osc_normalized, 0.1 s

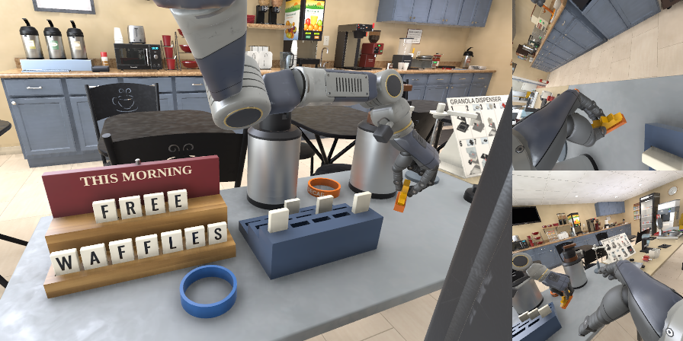R 298 -306 1049, 52 62 -58, 85 -45 28, 96, tips 15 -12 123, 21 106 124, 4 106 125, -13 107 122, -28 104 102. L 505 -142 888, 28 2 -96, 25 96 9, 7, tips 15 -33 124, 24 -55 126, 7 -57 125, -10 -40 59, -21 -40 53. Base. Camera -141 107 1173, 91 14 -39, 16 -99 2

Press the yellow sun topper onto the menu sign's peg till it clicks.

[0.000, 0.000, 0.000, 0.000, 0.000, 0.000, -1.00, 0.000, 0.000, 0.000, 0.000, 0.000, 0.000, 0.000, 0.000, 0.000, 0.000, 0.000, 0.000, 0.000, 0.000, 0.000, -0.013, 0.075, 0.108, -0.007, 0.008, 0.116, 1.00, 0.000, 0.000, 0.000, 0.000, 0.000, 0.000, 0.000, 0.000, 0.000, 0.001, -0.006, -0.007, -0.002, -0.007, -0.010, 0.000, 0.000, 0.000]
